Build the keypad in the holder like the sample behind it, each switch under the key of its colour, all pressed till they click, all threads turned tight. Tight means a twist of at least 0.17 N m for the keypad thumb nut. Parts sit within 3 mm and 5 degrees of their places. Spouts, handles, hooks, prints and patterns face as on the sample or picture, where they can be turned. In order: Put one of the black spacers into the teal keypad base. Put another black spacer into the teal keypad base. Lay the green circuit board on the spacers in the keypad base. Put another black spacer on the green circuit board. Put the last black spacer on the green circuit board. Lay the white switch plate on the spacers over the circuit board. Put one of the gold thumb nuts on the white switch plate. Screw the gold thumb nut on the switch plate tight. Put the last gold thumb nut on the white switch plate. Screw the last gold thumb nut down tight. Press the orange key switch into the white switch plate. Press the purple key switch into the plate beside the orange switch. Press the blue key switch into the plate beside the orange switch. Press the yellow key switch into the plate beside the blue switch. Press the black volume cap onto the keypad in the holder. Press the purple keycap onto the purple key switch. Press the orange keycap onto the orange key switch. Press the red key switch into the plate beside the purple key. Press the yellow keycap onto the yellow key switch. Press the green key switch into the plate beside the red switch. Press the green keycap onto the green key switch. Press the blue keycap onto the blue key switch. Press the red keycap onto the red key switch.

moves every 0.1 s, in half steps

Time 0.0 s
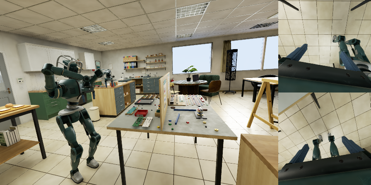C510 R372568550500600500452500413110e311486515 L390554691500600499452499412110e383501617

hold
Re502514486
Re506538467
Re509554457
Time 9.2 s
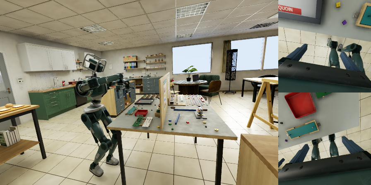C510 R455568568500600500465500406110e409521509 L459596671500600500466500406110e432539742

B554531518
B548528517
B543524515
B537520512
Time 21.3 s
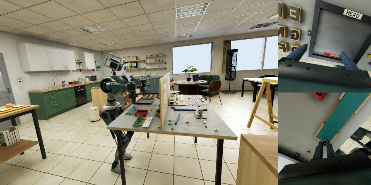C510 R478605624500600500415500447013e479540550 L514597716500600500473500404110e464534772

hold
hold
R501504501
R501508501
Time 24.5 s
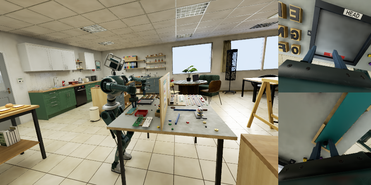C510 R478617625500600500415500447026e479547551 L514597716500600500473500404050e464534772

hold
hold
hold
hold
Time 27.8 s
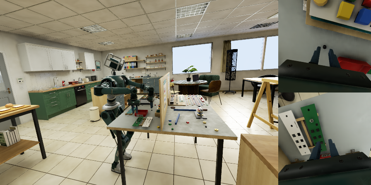C510 R485602531500600500404500527027e413537510 L530612600500600500472500404028e513560674

L499518501
L497536500
L497542500
L497536500
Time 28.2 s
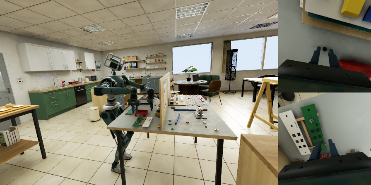C510 R485602531500600500404500527027e413537510 L529618600499600500472499404028e513562674

L500520500
L501508501
hold
hold
hold
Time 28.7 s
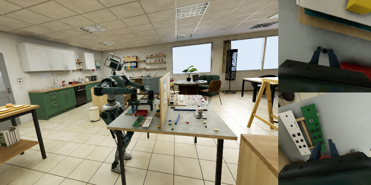C510 R485602531500600500404500527027e413537510 L529621601500600499472499404028e512563674

L500500500500500500472
hold
hold
hold
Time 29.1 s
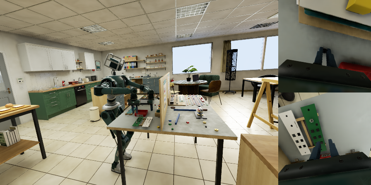C510 R485602531500600500404500527027e413537510 L529621601500600499472499404013e512563674

hold
hold
L500486500500498500500
L497460500500494500500e504492501
L483436498500484500500
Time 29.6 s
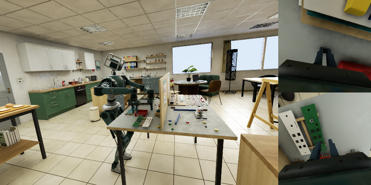C510 R485602531500600500404500527027e413537510 L529617601500600499473499404013e513562674

L459426498500474500500
L429436497500468500500
L405462497500466500500
L394480495500464500500e495508493
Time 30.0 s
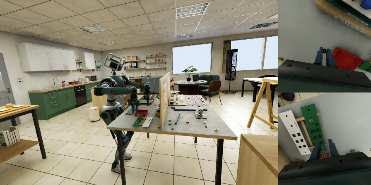C510 R485602531500600500404500527027e413537510 L516605600500600499494499400013e513561675

L392490496501464501500e497498489
L391492495500464503500e499484483
L391492495499464501500e500474476
L392492496500464500500e496478469
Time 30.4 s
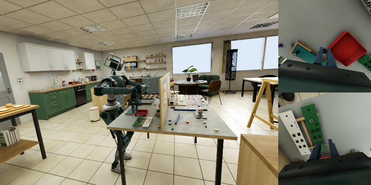C510 R485602531500600500404500527027e413537510 L494603600500600499520499402013e513558672

L391492495501464501500e490488464
L401492496500468503500e488480459
L419492496499474501500e489484465
L448494498500482500500e489494474
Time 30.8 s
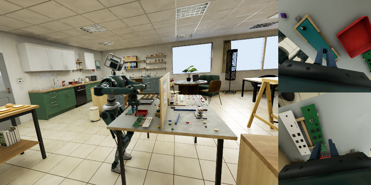C510 R485602531500600500404500527027e413537510 L473601599500600499541499409013e511554664

L476498500e494502489
hold
L500500500
hold
hold
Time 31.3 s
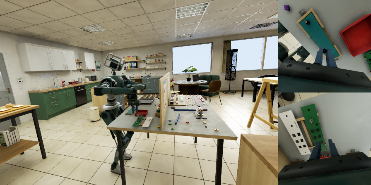C510 R485602531500600500404500527027e413537510 L470601599500600500544500410013e510555663

B500498500
B500492500
B500483500
B500475500
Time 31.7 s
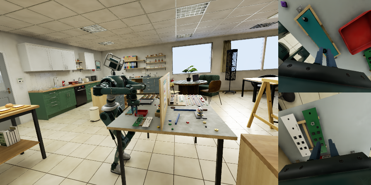C510 R484602527500600500404500527027e413537507 L469601595500600500544500410013e509555660

B500470499
B499469499
B499471499
B500476500
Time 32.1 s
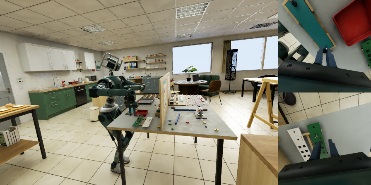C510 R480602515500600500404500528027e409537495 L465601584500600500544500410013e506555648

B500483500
hold
R499500501
hold
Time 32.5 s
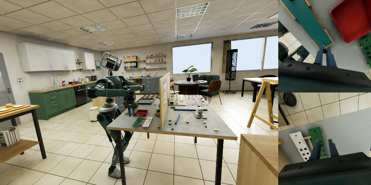C510 R479602511500600500404500528027e407537490 L464601580500600500544500410013e504555643

hold
hold
hold
hold
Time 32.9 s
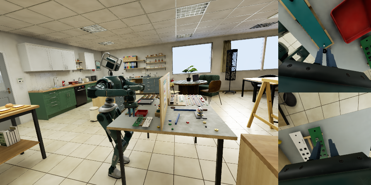C510 R479602511500600500404500528027e407537491 L464601580500600500544500410013e504555644

R516506521500500500540 L500512503
R536512541 L500524503
R552518559 L503520503
R558524567
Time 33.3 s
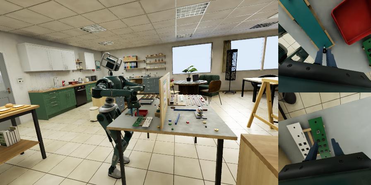C510 R485604519500600500404500528044e416538491 L464604581500600500544500410013e504556644

R548532557 L500500500
R537534542
R519522520
hold
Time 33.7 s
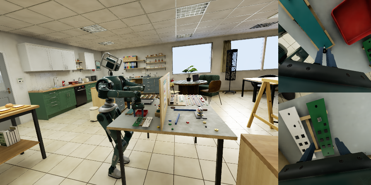C510 R493610528500600500404500528067e428540494 L464604581500600500544500410013e504556644

R500502500
hold
R500500500
hold
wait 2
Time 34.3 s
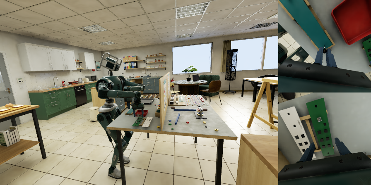C510 R493610528500600500404500528067e428540494 L464604581500600500544500410013e504556644

L500502500
L500508500
L500512500
L500512500
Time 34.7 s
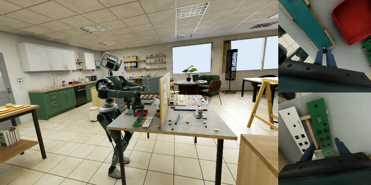C510 R493610528500600500404500528067e428540494 L464605581500600500544500410013e504557644

L500512500
L500512500501502499500
L500512500
L499512501500500500500
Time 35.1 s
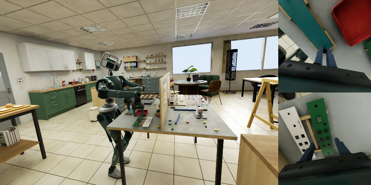C510 R493610528500600500404500528067e428540494 L464608581501600501543500410013e504558644

L499512501
L500512500
L501512499
L500512500
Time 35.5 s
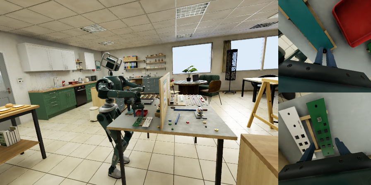C510 R493610528500600500404500528067e428540494 L464610581500600500544500410013e504559645

L500512500
L500512500
L500512500
L500512500
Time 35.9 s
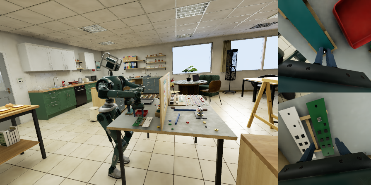C510 R493610528500600500404500528067e428540494 L464613581500600500544500410012e503560645

L500512500
L500512500
L500512500
L501512501
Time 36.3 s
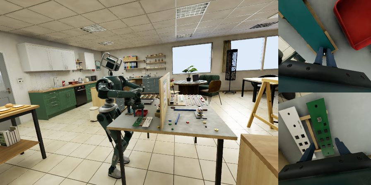C510 R493610528500600500404500528067e428540494 L464615581500600500544500410013e503561645

hold
hold
R500520500
R501540499
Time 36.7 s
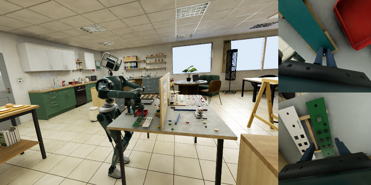C510 R493613528500600500404500528067e428541494 L464616581500600500544500410012e503561645

R501548499
R503540500500498500500
R500524500
R500508500
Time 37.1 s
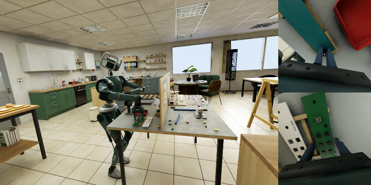C510 R493620528500600500404500527067e429544495 L464616581500600500544500410012e503561645

hold
hold
L500500500500500500500
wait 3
R500500500500500500460 L500500500500500500514
R500500500500500500460
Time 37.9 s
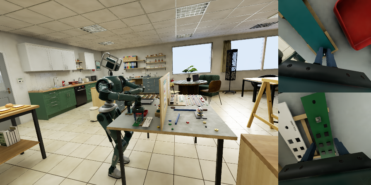C510 R493620528500600500404500527057e429544495 L464615581500600500544500410017e503561645

R500500500500500500460
R500500500500500500490
R500500500500500500490 L500498500
R500500500500500500490 L500478500
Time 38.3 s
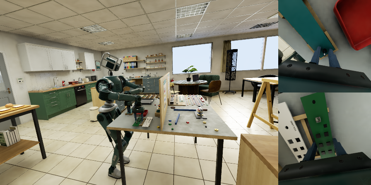C510 R493620528500600500404500527053e429544495 L464615581500600500544500410026e503561645

R500498500 L501454501
R500478503 L514444521
R499452507 L530448544
R497438530 L544466570
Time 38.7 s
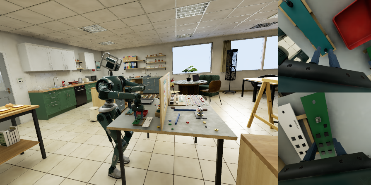C510 R493613529500600500404500527053e428542494 L468604587500600500544500410026e507556649

R493436558 L555486588
R487454586 L559500595
R486476601 L561502596
R485490608 L562500598503498500500
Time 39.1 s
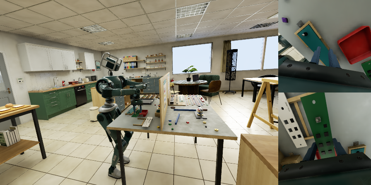C510 R491605547500600500404500527053e434540496 L481604606500600500544500410026e513554671

R485492608e564496528 L561500596
R485492608 L559500598
R483492607 L559500598500500500500
R483492610 L561498596
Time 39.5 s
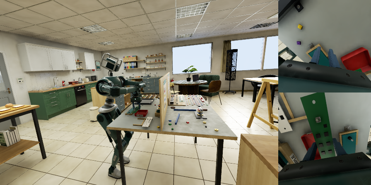C510 R488604570500600500404500527053e449540504 L494604626500600500544500410026e511552697

R483494610 L561502596500498500500
R485492608 L561502596
R486492604 L561500596
R487494591 L559500598
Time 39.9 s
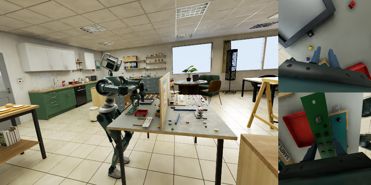C510 R485602592500600500404500527053e464541518 L506604646500600499545500411026e502549719

R489494574 L559500598e442478577
R493496546 L561500599e443474568
L561500596501498499500
R501502501 L559502595
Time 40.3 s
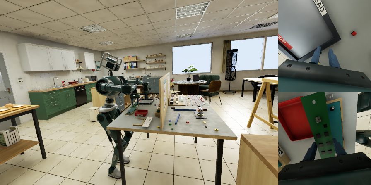C510 R483601600500600500404500527053e471541526 L519604666500600500546500411026e490545734

L559500595
L561500599
L559500598
L559500595
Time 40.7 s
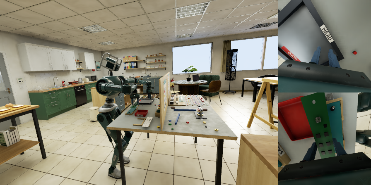C510 R484601600500600500404500527053e471541526 L532604686500600500546500411026e482543742

L559500595500498500500
L559500598
L559500598
L558500597
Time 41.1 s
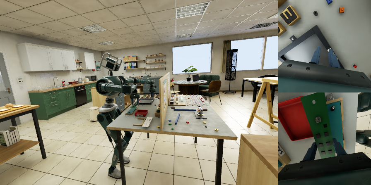C510 R484601600500600500404500527053e471541526 L545604706500600499547499412026e479542744

L559500595
L558506594
L558514591e525502482
L543532569503498500500
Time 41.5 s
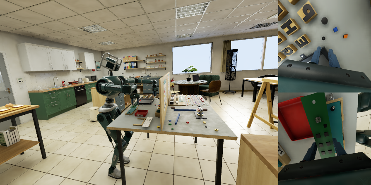C510 R484601600500600500404500527053e471541526 L557606726500600499547499412026e483543741

L527544541
L511538515
L506518503
L501504499
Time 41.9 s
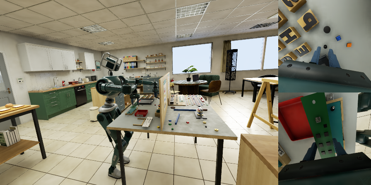C510 R484601600500600500404500527053e471541526 L560612729500600500548500412026e486545739

hold
hold
R482506511
R464514521
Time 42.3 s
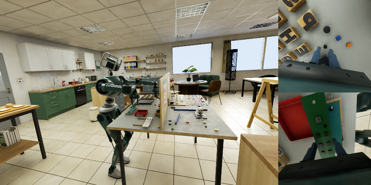C510 R481602601500600500404500527053e471541527 L560612729500600500548500412026e486545739

R453520530
R455522529
R465526520
R481526512
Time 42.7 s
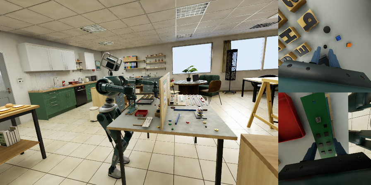C510 R474606606500600500404500527053e473545531 L560612729500600500548500412026e486545739

R492516506
R499506501
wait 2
R500500500
R500504500
